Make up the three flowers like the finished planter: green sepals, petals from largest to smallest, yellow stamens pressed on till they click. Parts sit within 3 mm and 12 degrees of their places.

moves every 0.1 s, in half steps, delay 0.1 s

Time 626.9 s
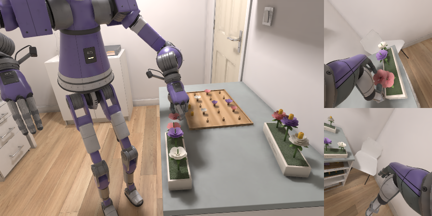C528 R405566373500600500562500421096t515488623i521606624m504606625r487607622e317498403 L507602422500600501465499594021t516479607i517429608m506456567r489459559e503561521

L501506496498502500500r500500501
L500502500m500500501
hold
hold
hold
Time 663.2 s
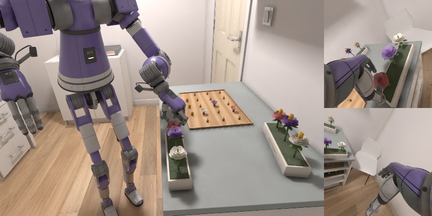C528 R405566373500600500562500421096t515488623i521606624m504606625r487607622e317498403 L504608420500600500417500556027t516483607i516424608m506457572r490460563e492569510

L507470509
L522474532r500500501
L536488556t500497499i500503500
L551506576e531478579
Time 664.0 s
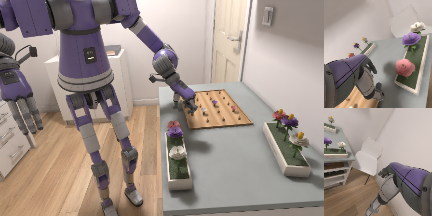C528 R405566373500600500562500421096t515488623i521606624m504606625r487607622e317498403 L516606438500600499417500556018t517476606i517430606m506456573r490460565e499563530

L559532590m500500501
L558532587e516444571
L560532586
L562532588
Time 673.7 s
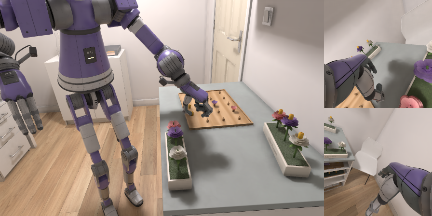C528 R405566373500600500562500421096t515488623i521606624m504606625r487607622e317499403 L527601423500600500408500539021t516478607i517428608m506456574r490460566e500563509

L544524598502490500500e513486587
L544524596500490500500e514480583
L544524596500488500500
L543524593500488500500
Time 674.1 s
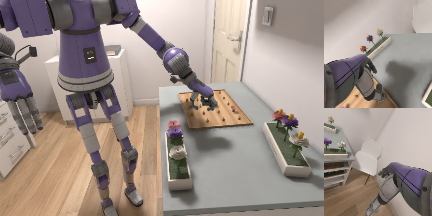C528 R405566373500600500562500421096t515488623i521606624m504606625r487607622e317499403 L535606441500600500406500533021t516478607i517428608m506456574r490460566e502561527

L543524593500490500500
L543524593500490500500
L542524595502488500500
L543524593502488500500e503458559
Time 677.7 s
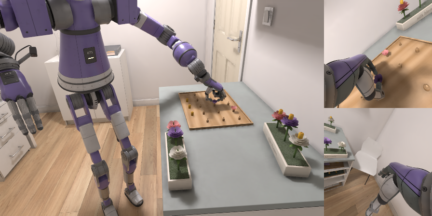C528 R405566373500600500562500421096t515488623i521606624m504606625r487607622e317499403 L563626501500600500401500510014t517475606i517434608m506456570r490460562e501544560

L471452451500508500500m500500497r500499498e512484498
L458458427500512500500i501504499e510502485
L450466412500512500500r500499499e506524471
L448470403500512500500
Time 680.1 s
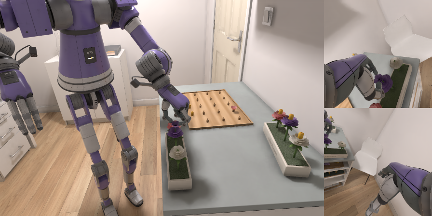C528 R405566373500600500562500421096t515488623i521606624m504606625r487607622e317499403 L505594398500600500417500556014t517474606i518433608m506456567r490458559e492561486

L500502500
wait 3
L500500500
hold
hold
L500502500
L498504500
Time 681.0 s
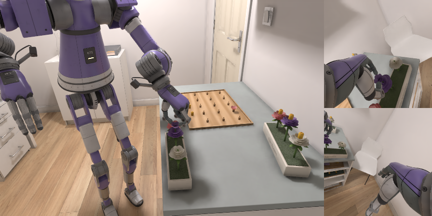C528 R405566373500600500562500421096t515488623i521606624m504606625r487607622e317499403 L505595398500600500417500556014t517474606i518433608m506456567r490458559e492562486

L498508500
L498510500
L498512500
L500512498
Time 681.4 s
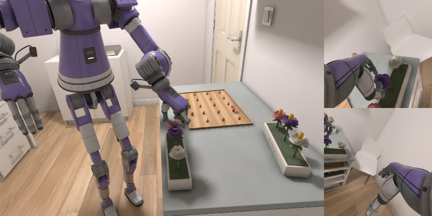C528 R405566373500600500562500421096t515488623i521606624m504606625r487607622e317499403 L505596398500600500417500556014t517474606i518433608m506456567r490458559e492562487

L500512498
L500510500
L500508500
hold
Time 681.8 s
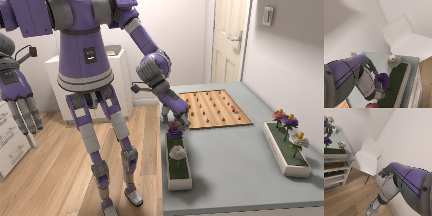C528 R405566373500600500562500421096t515488623i521606624m504606625r487607622e317499403 L505599398500600500417500556014t517474606i518433608m506456567r490458559e491563487

hold
Lt500499500i500504498
Li500502499
Lt500501500i500499500
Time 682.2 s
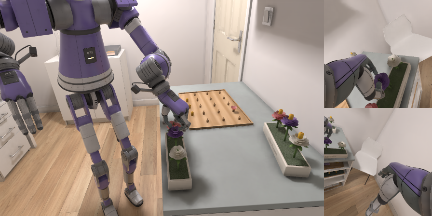C528 R405566373500600500562500421096t515488623i521606624m504606625r487607622e317499403 L505599398500600500417500556014t517474607i517434608m506456567r490458559e491563487

Li500498500
Lt500502500i500497500
Lt499505500i499495500m500500502r500501502
Lt499504500m500500504r500501504
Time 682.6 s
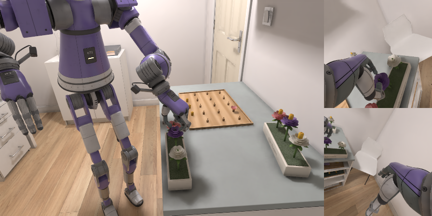C528 R405566373500600500562500421096t515488623i521606624m504606625r487607622e317499403 L505599398500600500417500556016t517475607i517432608m506456567r490458559e491563487

Lm500500505r500501505
L500498500m500500505
L502486502r500500502
L505472507500498500500r500500502
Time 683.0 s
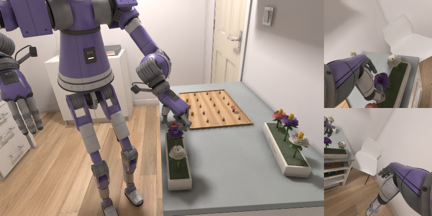C528 R405566373500600500562500421096t515488623i521606624m504606625r487607622e317499403 L505599398500600500417500556022t516479607i517428608m506456572r490460564e491563487

L522472526500492500500
L542482545500484500500e526496530
L559502563502478500500
L570514573502476500500
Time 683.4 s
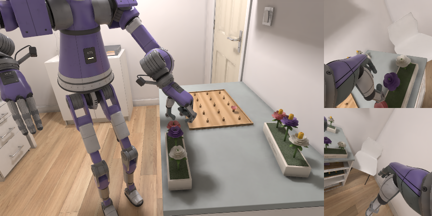C528 R405566373500600500562500421096t515488623i521606624m504606625r487607622e317499403 L511594404500600499413501549022t516479607i517428608m506456574r490460566e494562490

L571524577500474500500
L571526577500474500500
L569528577500474500500
L570528575500474500500e516496555
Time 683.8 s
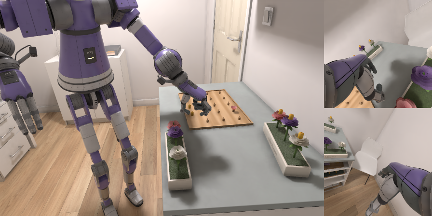C528 R405566373500600500562500421096t515488623i521606624m504606625r487607622e317499403 L526599421500600500405500532022t516479607i517428608m506456574r490460566e498563502

L570528575500474500500
L571528577500474500500
L571528577502474500500
L571528577502474500500
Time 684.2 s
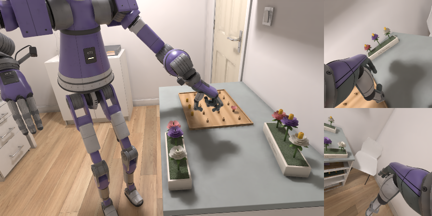C528 R405566373500600500562500421096t515488623i521606624m504606625r487607622e317499403 L541605437500600499401500513022t516479607i517428608m506456574r490460566e501563514

L571528577500474500500
L570528575500474498500e509488534
L571528577500474498500
L571528577500474500500
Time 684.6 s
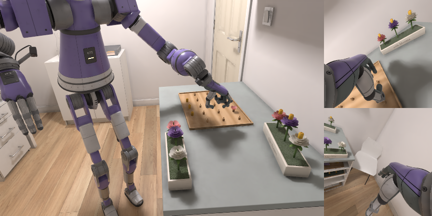C528 R405566373500600500562500421096t515488623i521606624m504606625r487607622e317499403 L554610451500600500400500496022t516479607i517428608m506456574r490460566e502561522

L569528577500474500500
L570526575500474498500
L571528577500474498500
L568528573500474500500
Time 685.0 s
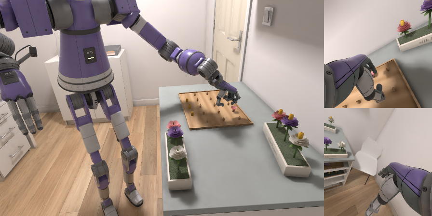C528 R405566373500600500562500421096t515488623i521606624m504606625r487607622e317499403 L570616468500600500403500477022t516479607i517428608m506456574r490460566e504559526

L556528559500478500500
L540528544500484498500
L522522526500492498500
L512514512
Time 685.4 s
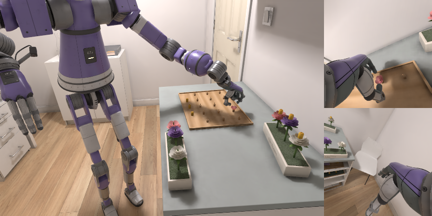C528 R405566373500600500562500421096t515488623i521606624m504606625r487607622e317499403 L582622481500600499407499462022t516479607i517428608m506456574r490460566e506558524

L504508503
hold
hold
hold
hold
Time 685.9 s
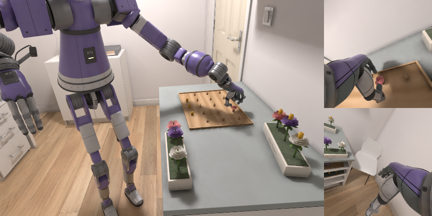C528 R405566373500600500562500421096t515488623i521606624m504606625r487607622e317499403 L583624482500600499408500461022t516479607i517428608m506456574r490460566e506558523

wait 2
L499512504500498500500
L501522508
L501520506
L502514502
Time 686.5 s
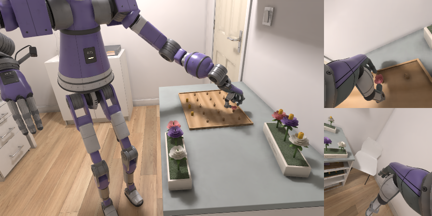C528 R405566373500600500562500421096t515488623i521606624m504606625r487607622e317499403 L583627483500600499408500460022t516479607i517428608m506456574r490460566e505558522

hold
hold
hold
L500500500t501494500i501506500
Lt501489500
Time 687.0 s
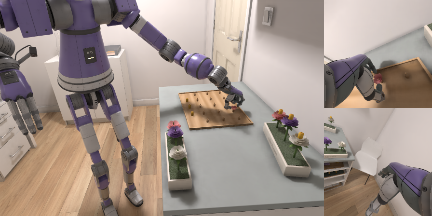C528 R405566373500600500562500421096t515488623i521606624m504606625r487607622e317499403 L583628483500600499408500460022t516479607i517428608m506456574r490460566e505559521

Li501506500
Lt500499500i500501499
Lt500502499i500504498m500500499r500500498
Lt500502498m500500497r500500497
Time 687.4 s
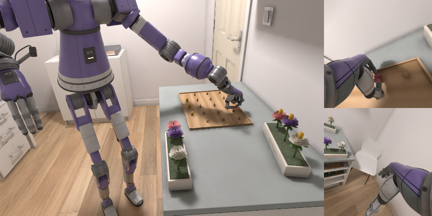C528 R405566373500600500562500421096t515488623i521606624m504606625r487607622e317499403 L583628483500600499408500460014t517473608i517432609m506456574r490460566e505559521

L500494500t500499499i501505499
L500482500t500497499m500500497r500500497e509492509
L493470495500502500500t500496499m500500497r500500497e507492519
L480458483500506500500m500500497r500500497e502494527
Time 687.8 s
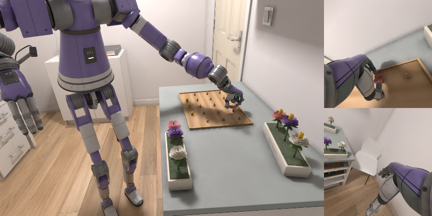C528 R405566373500600500562500421096t515488623i521606624m504606625r487607622e317499403 L583627483500600499408500460015t517475607i518434607m506456571r490460563e505558522

L460458468500514500500t500498499m500500497r500499498
L441458451500522500500r500499498
L424468440502528502500
L419474435502530502500
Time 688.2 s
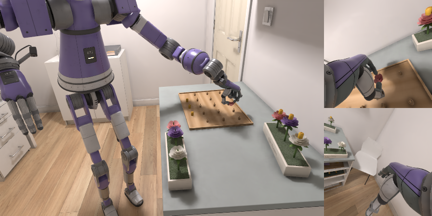C528 R405566373500600500562500421096t515488623i521606624m504606625r487607622e317499403 L575618477501600499405500469014t517474607i518434608m506456567r490459560e505558528

L419478435500530500500
L415478433500532500500e493508505
Re502492498 L419480435500530502500e496506497
L417480433500530502500
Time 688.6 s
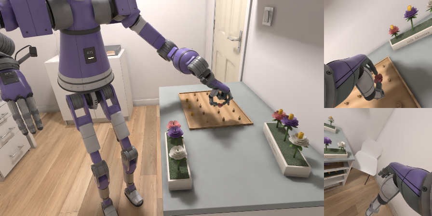C528 R405566373500600500562500421096t515488623i521606624m504606625r487607622e317499403 L558613463501600500400501491014t517474607i518434608m506456567r490459559e502560531

L419480433500530502500
L419480433500530502500
L417478433500532500500
L419478435500530500500e494508471
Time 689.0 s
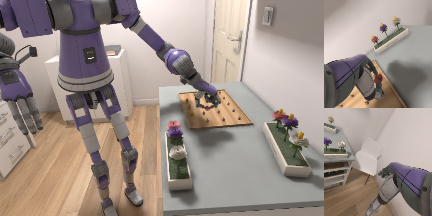C528 R405566373500600500562500421096t515488623i521606624m504606625r487607622e317498403 L540608449500600500401500513014t517474607i518434608m506456567r490459559e500562527

L421480436500530500500
L419480433500530502500
L419480435500530502500
L419480435500530500500
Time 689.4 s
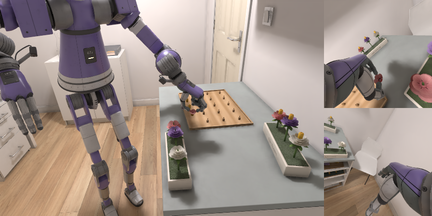C528 R405566373500600500562500421096t515488623i521606624m504606625r487607622e317498403 L523604435500600500406500535014t517474607i518434608m506456567r490459559e498565519

L426486440500528500500
L442494453500522502500e493504465
L460502470500514502500e495502477
L480508483498508500500
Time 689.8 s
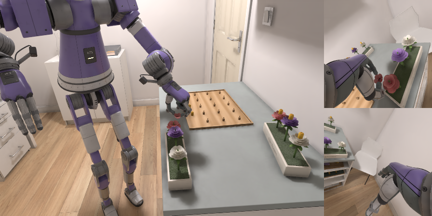C528 R405566373500600500562500421096t515488623i521606624m504606625r487607622e317498403 L507601423500600500415500553014t517474607i518434608m506456567r490459559e496567510

L493508493
hold
L498502500
hold
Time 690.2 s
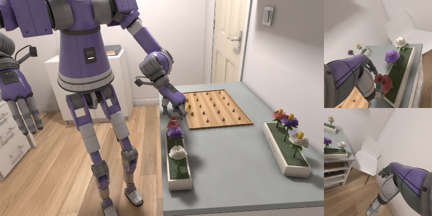C528 R405566373500600500562500421096t515488623i521606624m504606625r487607622e317498403 L504602421500600499417501556014t517474607i518434608m506456567r490459559e495567509

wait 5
L500504502
L500508502
L500510502
L500510500
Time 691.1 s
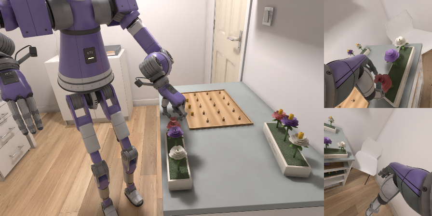C528 R405566373500600500562500421096t515488623i521606624m504606625r487607622e317498403 L504603421500600499417500556014t517474607i518434608m506456567r490459559e495567509

L500512500
L500512500
L500512500
hold
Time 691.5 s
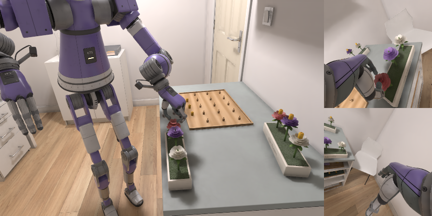C528 R405566373500600500562500421096t515488623i521606624m504606625r487607622e317498403 L504605421500600499417500556014t517474607i518434608m506456567r490459559e494568510

hold
L500500500
hold
Lt500499499i500503499
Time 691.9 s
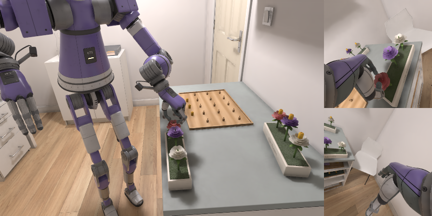C528 R405566373500600500562500421096t515488623i521606624m504606625r487607622e317498403 L504606421500600499417500556014t517474607i518434608m506456567r490459559e494568510

Lt500499500i500501500
Lt500501500i500499500
hold
Lt500503500i500498500
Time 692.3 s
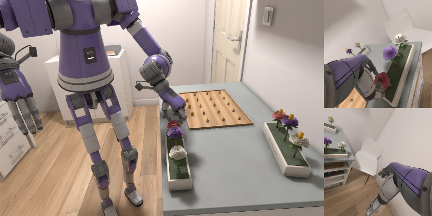C528 R405566373500600500562500421096t515488623i521606624m504606625r487607622e317498403 L504606421500600499417500556014t517474607i517434608m506456567r490459559e494568510

Lt499505500i499494500m500500503r500501503
Lt499503500m500500505r500501505
Lm500500506r500501505
Li500499499r500500504
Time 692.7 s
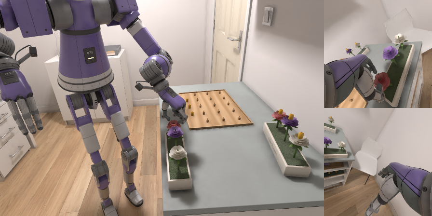C528 R405566373500600500562500421096t515488623i521606624m504606625r487607622e317498403 L504606421500600499417500556021t516479607i517428608m506457570r490460563e494568510

L500488502
L503474507m500500501
L513474524500498500500m500500501
L521486546502496500500t500497500i500502500
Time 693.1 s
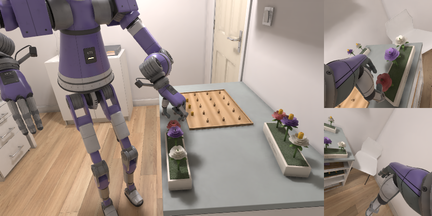C528 R405566373500600500562500421096t515488623i521606624m504606625r487607622e317498403 L505603422500600499417501556021t516478607i517427607m506456573r490459566e494568510

L530506571502492500500t501495499i501505500
L536522584500492500500t500497500i500502500e518484586
L539532589500492500500t501496499i501504499m500500499e515478591
L541536589500490500500t500502500i500501500m500500501e511474591
